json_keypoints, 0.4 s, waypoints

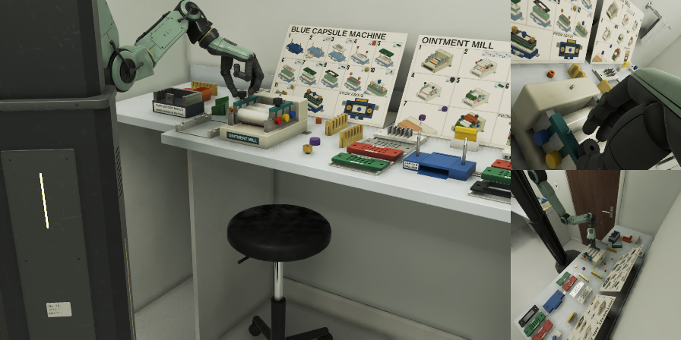R 493 -405 133, -3 -16 -99, -14 -98 16, 27, tips 19 28 149, 31 73 150, 8 75 149, -14 51 67. Base. Camera -1243 -310 533, 93 -7 -35, -7 -100 -1
{"arm": {"points": [497.1, -386.2, 251.0, 496.7, -381.9, 128.8, 490.1, -427.9, 136.3], "thumb": [18.7, 28.1, 149.4], "index": [31.0, 73.0, 150.4], "middle": [8.5, 75.4, 149.2], "ring": [-13.7, 51.4, 67.4]}, "base": [0.0, 0.0, 0.000]}

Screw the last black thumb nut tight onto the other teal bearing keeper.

{"arm": {"points": [504.7, -423.0, 252.1, 504.9, -401.1, 130.6, 504.0, -458.8, 134.0], "thumb": [20.2, 28.0, 147.3], "index": [31.0, 84.0, 150.4], "middle": [8.5, 84.4, 150.2], "ring": [-13.7, 49.3, 77.1]}, "base": [0.3, 0.0, 0.000]}
